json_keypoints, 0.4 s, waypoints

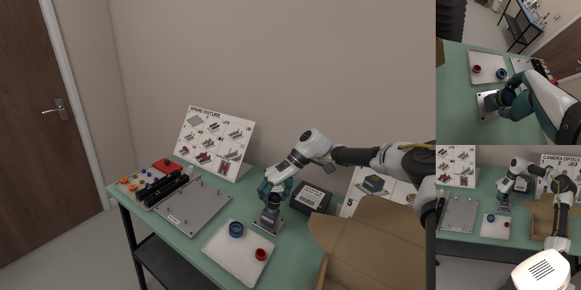R 433 -480 976, 0 0 -100, 30 95 0, 48, tips 15 15 124, 24 78 126, 5 78 126, -10 42 57, -22 42 51. Base. Camera 111 -54 1419, 76 -46 -45, -50 -86 4
{"arm": {"points": [432.8, -480.0, 1096.3, 422.3, -511.9, 976.3, 442.8, -447.6, 976.3], "thumb": [15.3, 15.5, 124.5], "index": [23.8, 78.3, 125.9], "middle": [5.2, 77.7, 125.6], "ring": [-10.0, 42.0, 56.6], "little": [-21.8, 41.5, 51.5]}, "base": [0.0, 0.0, 0.000]}

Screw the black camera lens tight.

{"arm": {"points": [433.6, -479.1, 1096.2, 446.5, -511.9, 976.3, 421.0, -446.7, 976.1], "thumb": [15.3, 14.4, 124.5], "index": [23.8, 79.3, 125.9], "middle": [6.2, 79.7, 125.6], "ring": [-10.0, 39.8, 62.0], "little": [-21.0, 38.2, 58.0]}, "base": [-0.1, 0.1, 0.000]}
